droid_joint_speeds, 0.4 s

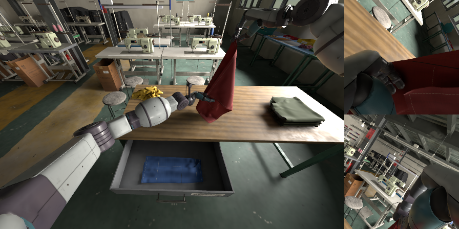R joints 100 62 -58 94 87 -41 0, 855 -314 1333, 49 29 -82, 71 41 57, 0, tips 17 51 152, 29 59 154, 4 61 155. L joints 78 17 -72 80 51 -22 109, 822 -258 991, -3 -98 -18, -93 -4 36, 68, tips 21 -14 153, 30 -102 154, 6 -102 155. Torso joints 500. Base. Head 0 45. Camera 184 0 1471, 71 0 -71, 0 -100 0

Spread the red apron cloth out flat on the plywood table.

[0.00, 0.00, 0.00, 0.00, 0.00, 0.00, 0.00, 1.00, 0.000, 0.000, 0.000, 0.000, 0.000, 0.000, 0.000, 0.000, 0.000, 0.00, 0.00, 0.00, 0.00, 0.00, 0.00, 0.00, 0.43, 0.000, 0.000, 0.000, 0.000, 0.000, 0.000, 0.000, 0.000, 0.000, 0.000, 0.000, 0.000, 0.000, 0.00, 0.00]
